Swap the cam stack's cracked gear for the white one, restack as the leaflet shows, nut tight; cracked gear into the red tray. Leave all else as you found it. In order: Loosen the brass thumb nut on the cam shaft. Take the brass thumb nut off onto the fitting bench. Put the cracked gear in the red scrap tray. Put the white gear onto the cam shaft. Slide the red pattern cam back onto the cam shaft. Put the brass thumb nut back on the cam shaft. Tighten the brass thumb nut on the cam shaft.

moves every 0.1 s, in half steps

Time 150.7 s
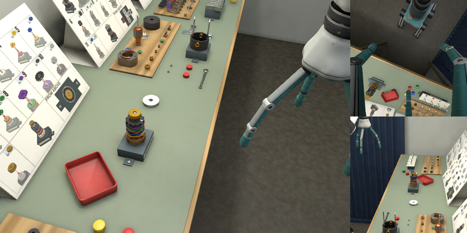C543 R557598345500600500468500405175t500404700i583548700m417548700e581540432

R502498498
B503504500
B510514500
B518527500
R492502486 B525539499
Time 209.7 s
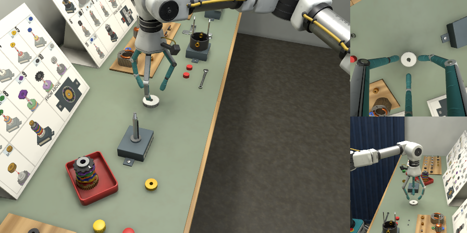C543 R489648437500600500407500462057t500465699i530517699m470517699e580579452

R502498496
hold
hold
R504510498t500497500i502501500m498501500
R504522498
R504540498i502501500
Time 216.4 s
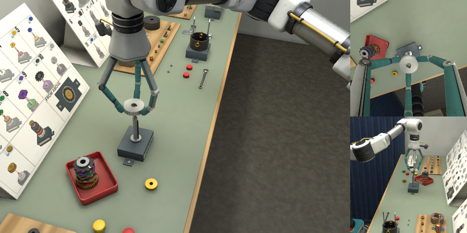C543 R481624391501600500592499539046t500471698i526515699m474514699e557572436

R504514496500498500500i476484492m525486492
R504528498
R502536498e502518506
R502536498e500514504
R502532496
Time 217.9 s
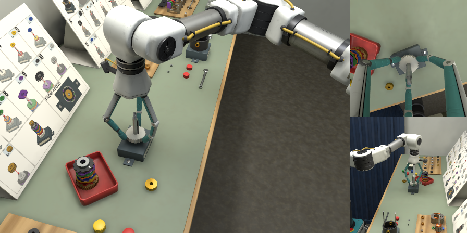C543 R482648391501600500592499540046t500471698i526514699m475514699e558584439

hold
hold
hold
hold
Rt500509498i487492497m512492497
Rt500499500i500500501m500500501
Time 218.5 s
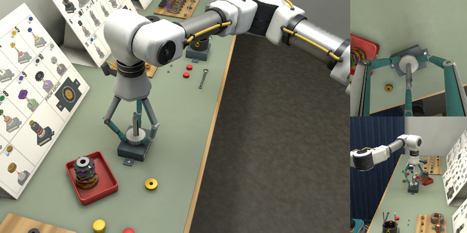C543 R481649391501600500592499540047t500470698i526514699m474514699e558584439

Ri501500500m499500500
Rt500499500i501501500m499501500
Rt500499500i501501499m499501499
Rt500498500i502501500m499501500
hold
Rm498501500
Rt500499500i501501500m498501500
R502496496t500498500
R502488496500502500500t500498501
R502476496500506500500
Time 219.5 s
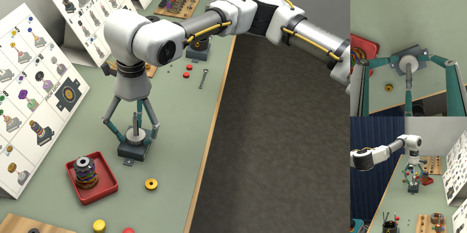C543 R482649391501600500592499540056t500465699i530517699m470517699e558584439

R500452498502516500500
R500424498502526500500
R500400496502534500500m499501501
R498386492500538502500e496444486
R488396484500540502500e487442476
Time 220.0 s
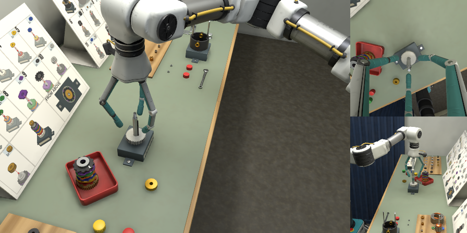C543 R481636391501600501597498526058t500464700i530517699m469518700e558577437

R475416469500540500500e473452463
R456444447500540500500
R434470426500542500500
R421486410500542500500
R411494399500544502500e419490396
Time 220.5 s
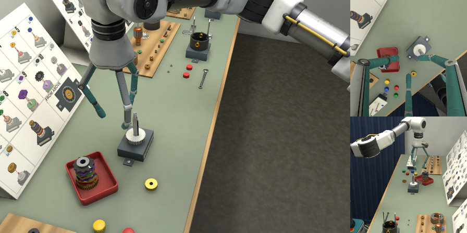C543 R472623380501600500600499494058t500464700i530517699m469518700e548569425

R413502403502546502500e429488394
R421512412502544502500
R438530430502542502500
R455552451500540504500
R475562471500536504500
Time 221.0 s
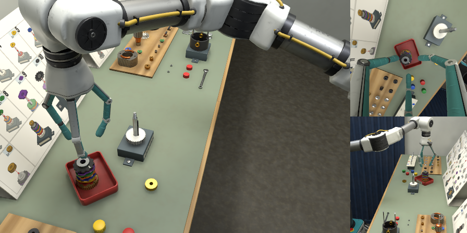C543 R457626364501600500594499466058t500464700i530517699m469518700e536569406

R488558486500528502500
R498540492
R500520494500508502500
R502508496
hold
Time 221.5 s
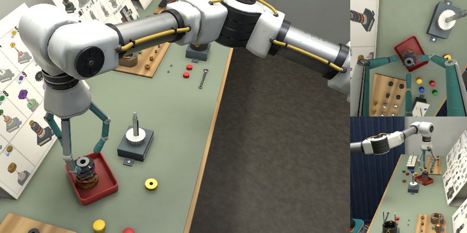C543 R455635361500600500588500452058t500464700i530517699m469518700e535574406

R502498498500500500500
hold
hold
hold
hold
R502512498
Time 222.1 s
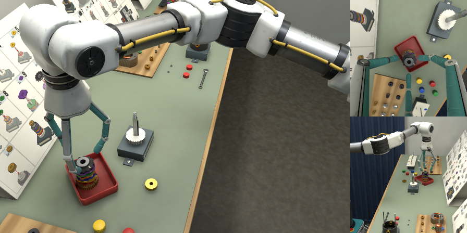C543 R455635361500600500588500452058t500464700i530517699m469518700e535574406

R502528498
R502554498e498528506
R502572498e496536506
R502576498e500538508
R502570498e496538504
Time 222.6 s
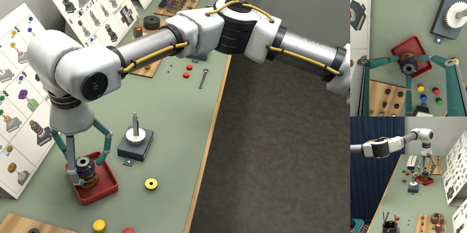C543 R455648361500600500588500452058t500464700i530517699m469518700e535579407

R502552498e496530502
R502540496
hold
R502510498
hold
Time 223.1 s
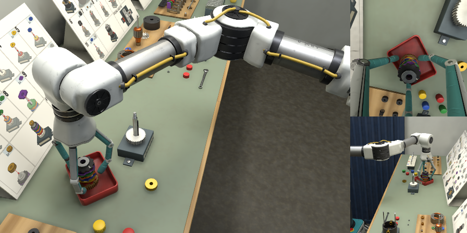C543 R455654361500600500588500452058t500464700i530517699m469518700e535583408

hold
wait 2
R502496496t500506500i496498501m505497500
Rt500511500i491495501m510494500
Rt500511500i490495500m510494500
R502496498t500503499i495497498m505497498
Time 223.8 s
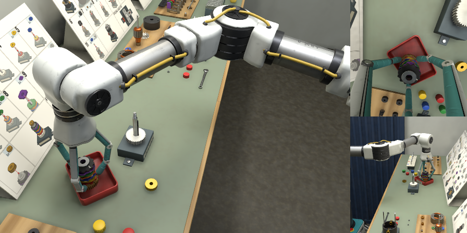C543 R455654361500600500588500452045t500472700i526515700m475514700e535583408

Rt500505497i490495496m509495496
Rt500506497i490494496m511494496
Rm510495497
Rt500506499i491495498
Rm510496498
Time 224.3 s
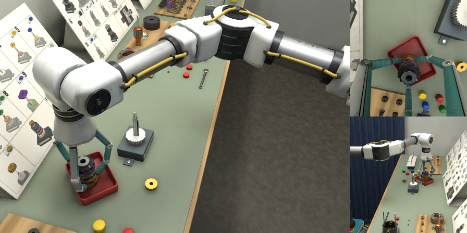C543 R455654362500600500588500452043t500473698i525514699m476513699e535583408

hold
hold
R502490498t500510498i484492496m515492496
R502482498t500514497i480489494m520489494
R502470496i479489493
R502458496500498498500
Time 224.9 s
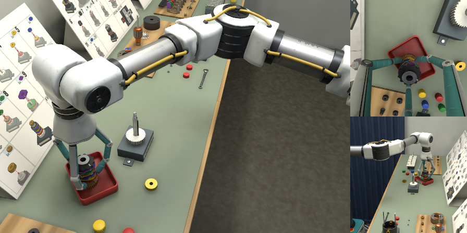C543 R455653362500600500588500452042t500474698i525514699m476513699e535582408

R502438496500496498500
R502418498500492500500m521490493
R504402502500490500500e504450490
R508396504500488500500
R518404513500488500500
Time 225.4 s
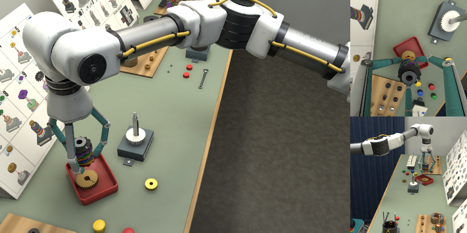C543 R455637362500600500590500457042t500474698i525514699m476514699e535574407

R527420523500486500500
R541438539500486500500
R552456554500486500500
R564472566500488500500e548490573
R572486574500488498500
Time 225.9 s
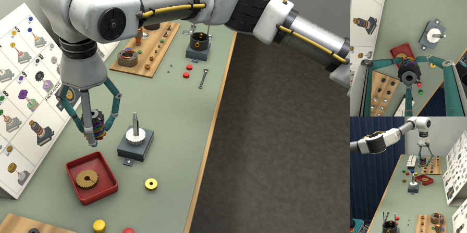C543 R462625369500600500594500465042t500474698i525514699m476514699e542569416

R578494578500488498500
R578498578500488498500
R572500570500488500500
R560500560500490500500e556510560
R545500541500492498500e543506541
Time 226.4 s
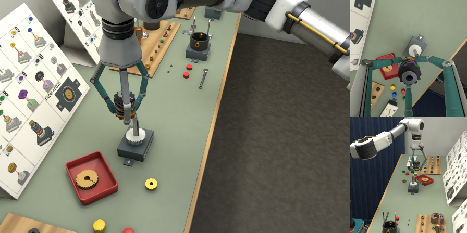C543 R477624387500600500596500473042t500474698i525514699m476514699e555571433

R529498527e527502525
R518498513
hold
hold
hold
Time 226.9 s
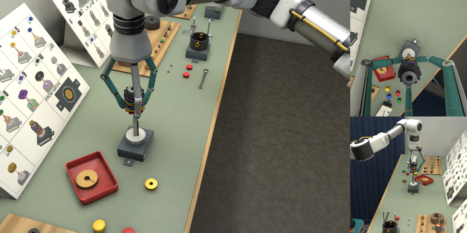C543 R481625391501600499597499475042t500474698i525514699m476514699e559570436

hold
R500506496502498502500
R500514496
R500526498502498502500
R500534498
R500536498m521491493
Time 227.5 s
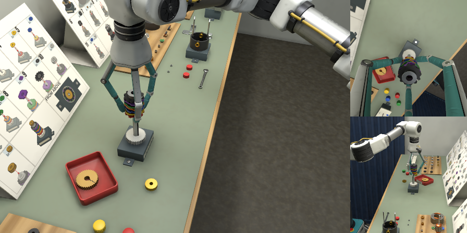C543 R481628391500600500597500476042t500474698i525514699m476514699e559572437

R502532498
R502528496
R502528496
R502536496
R500546498e506522508
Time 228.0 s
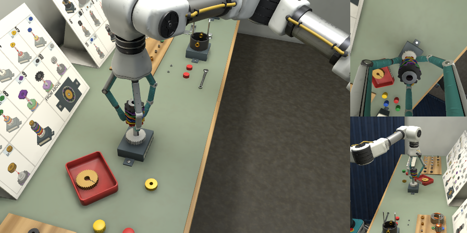C543 R481635391500600500597500476042t500474698i525514699m477514699e559576438

R502550498
R502548498
R502540498
R500528498i478490494m520490494
R500516496
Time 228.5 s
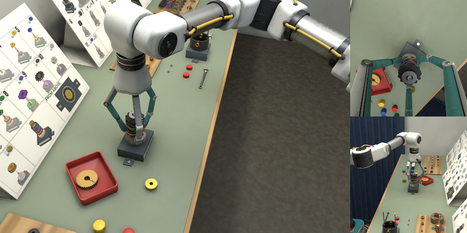C543 R481645391500600500597500476042t500474698i525514699m477514699e559580439

R502506496
hold
hold
Rt500506498i489495497m510495497
R502494498t500501500i500500501m500500501
R502486498t500499500i501501500m499500500
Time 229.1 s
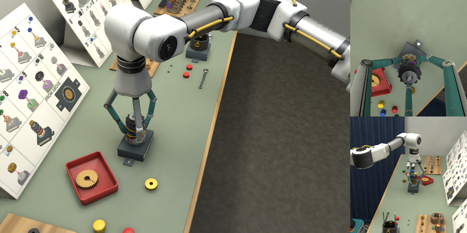C543 R481646391500600500597500476044t500474698i526515700m476515699e559581439

R500476498t500499500i501501500m499501500
R500456498500496500500t500498499i501501499m499501499
R502436496500492500500t500497500i502501500m498501500
R502414496500488500500t500495501i503502500m496502500e500458492
R502398496500484500500t500495501i502501500
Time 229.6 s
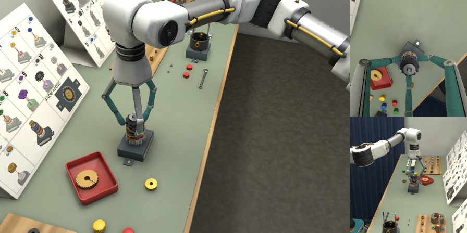C543 R481637391500600500598500480051t500469699i528516699m473516699e559577438

R506404484500484500500
R511422470500484500500m499500500
R522452445500484500500
R530474421500484500500
R539488397500482500500
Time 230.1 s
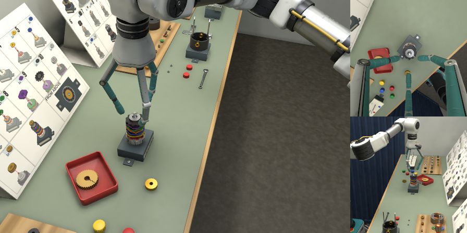C543 R484623384500600500600500491055t500466699i529517699m471517699e557570435

R543498385500480500500e477490475
R543516387500478500500e475498475
R539534401500478500500e477508479
R530564423500478498500e478528487
R522586447498480498500
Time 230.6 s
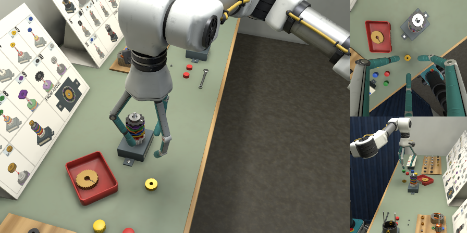C543 R492628363500600501600500506055t500466699i529517699m471517699e552570430

R513602468498480500500
R506604484498482500500
R504586494500486500500
R502562496500490500500
R502534496
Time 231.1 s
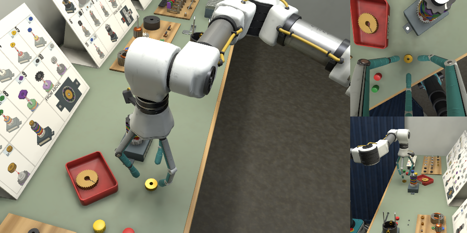C543 R493646359500600500599500517055t500466699i529517699m471517699e550580431

hold
hold
hold
hold
R498508498500490500500t500502500i498499500m502499500
R496518498500480500500t500504500i496498500m504498500e500506500
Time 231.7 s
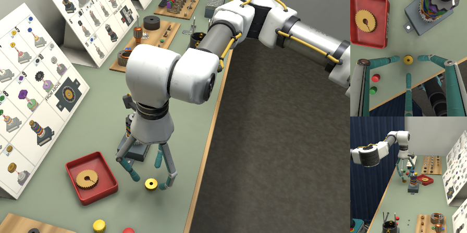C543 R493649359500600500598500520054t500467699i529517699m471517699e550582431

R496532498500470500500t500504500i496498500e498516500
R496538498500466500500t500504500i496498500m504498500
R498538498500472500500t500504500i496498500m504498500
R500532498t500504499i494497499m505497499
R502520498t500501500i499499500m501499500
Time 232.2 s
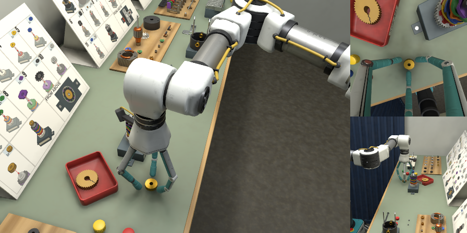C543 R493657359501600500592500538039t500474699i522513699m478513699e550586431

Rt500504500i495497499m505497499
Rt500510498i488493497m512493497
Rt500499501i502501501m498501501
hold
Rt500494502i507504502m494504502
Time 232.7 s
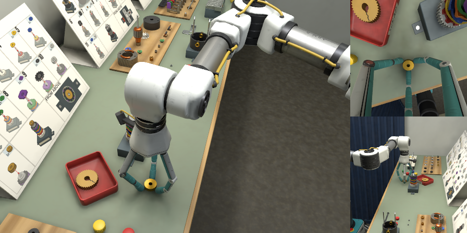C543 R493658359500600500592500539035t500476699i520511699m479512699e550586431

Rt500503500i497499500m503498500
Rt500505500i496498500
Rt500506500m505497500
Rt500505500i496497500m504498500
Rt500506500i496498500m504498500
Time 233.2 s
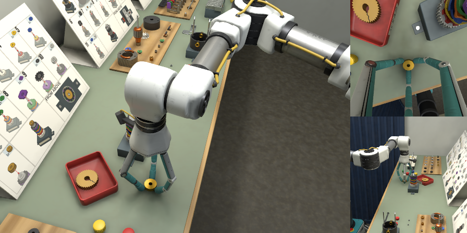C543 R493658359500600500592500539029t500479700i517510699m482510700e550586431

Rt500503499i497498499m504498499
Rt500512495i485491494m515491494
Rt500521491i474485488m526484488
R500496498t500525490i470483485m531481485
R500486498i470483486
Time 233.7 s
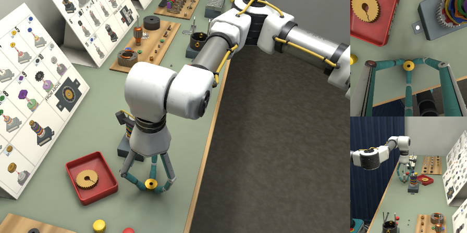C543 R493658359500600500592500539024t500482698i515509699m484510699e550586431

R500468498502498500500t500523492i471483487
R500442496502494500500
R502416496502492500500
R500392498500490500500e502442492
R500380502500488498500
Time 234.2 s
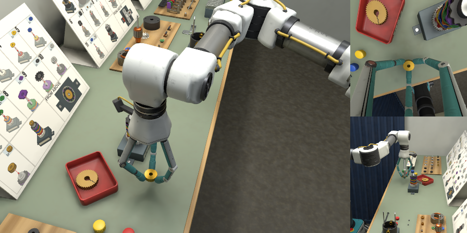C543 R493646359500600500591499542024t500483698i515509699m484510699e550580430

R496380514502488498500
R491392530502488498500
R483412552502486498500
R476434573502486498500
R467460595502486498500
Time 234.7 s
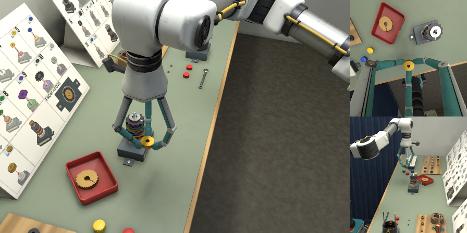C543 R490626367502600501586498551024t500483698i515509699m484510699e552571430

R463480607502488498500e523504525
R465492607500490498500e521504523
R469496595502492498500
R478498571502492498500
R485498546
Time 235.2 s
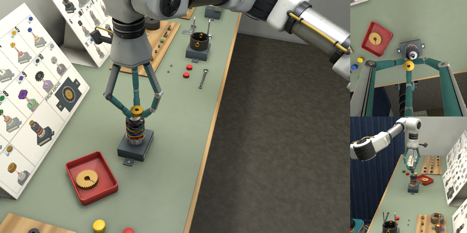C543 R483623387503600502582496557024t500483698i515509699m484510699e556571434

R491500524
hold
hold
hold
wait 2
R502496496t500522493m531480485
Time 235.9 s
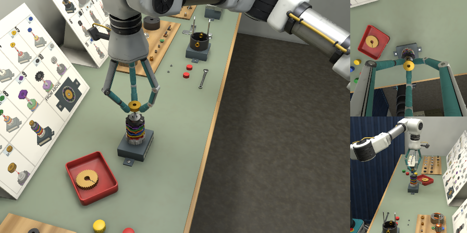C543 R481624391503600502581496558024t500483698i515509699m484510699e556572435

hold
R500496494
R500496496
hold
hold
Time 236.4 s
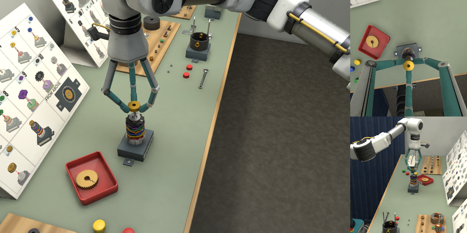C543 R481624391503600502581496558024t500482699i515509699m484510699e556572434

R502504498
R504512498
R504520498
R502522498
R502520498
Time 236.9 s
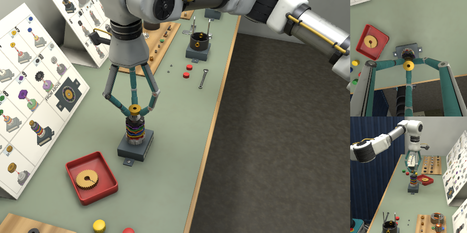C543 R481627391503600502581496558024t500482699i515509699m484510699e556573435

R502518498
R502512498500508502500i470484487
R502504498500520502500
R502500496502544502500
R502500496502570502500e502490500
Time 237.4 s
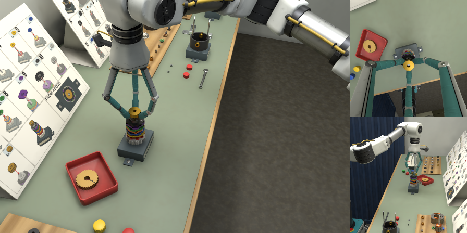C543 R481629391503600502589497545024t500482699i515509699m484510699e557575436

R502500496502600502500m530479485
R502500496502622502500
R502500496504636502500e504488500
R502500496504640502500i469485486m529479485
R502500496504642502500
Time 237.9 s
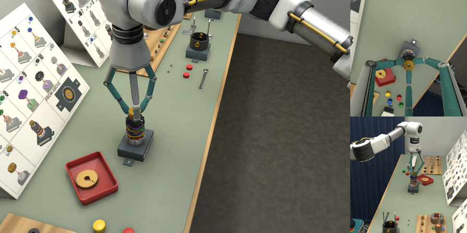C543 R481629391502600502595498470024t500482699i516509699m485510699e558572436

R502500496502642502500e504486500
R500498498502644502500
R500498498502644502500
R500498498504644502500e508482500
R502498496504642502500
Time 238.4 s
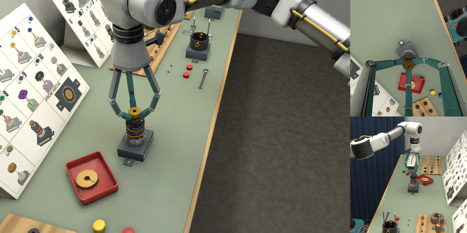C543 R482629391502600501515501401024t500482699i515509699m485509699e559569436

R502498496504642502500
R500500498502642502500e508480500
R500498498502642502500
R502498498502644502500
R502498498502644502500
